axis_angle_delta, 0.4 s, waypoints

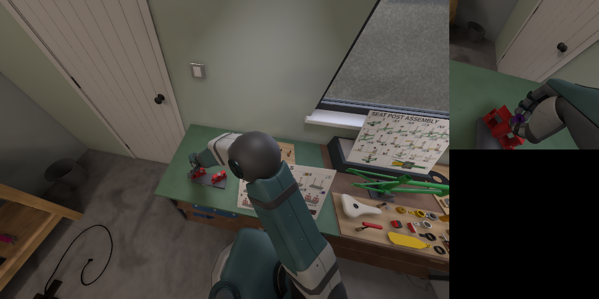R 336 531 140, 0 1 -100, 49 87 1, 12, tips 15 32 124, 24 59 126, 6 59 125. Base. Head 25 52. Camera 8 205 858, 56 26 -79, 42 -91 0

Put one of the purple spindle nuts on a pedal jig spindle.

position: 0.0 0.1 -0.6; rotation: 0.37 0.69 0.62 0.2; gripper: 0.0; thumb: 0.1 0.9 -0.3; index: -0.1 -0.6 -0.2; middle: 0.0 -0.3 -0.1
base: 0.0 0.0 0.0
